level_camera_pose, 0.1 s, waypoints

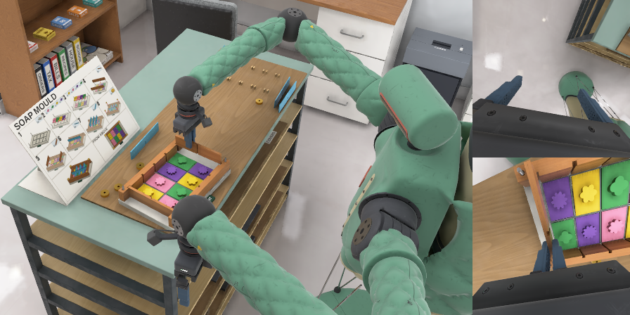R -94 1191 1337, 3 100 -2, -53 0 -85, 7. L -43 1026 700, 0 100 0, 32 0 95, 110. Base. Camera 1289, 3 68 73, 100 -5 0
R477798584503600498447500415007 L489756425500600500532500595110 B500500500

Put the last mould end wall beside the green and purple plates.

R476798584503600498448500415000
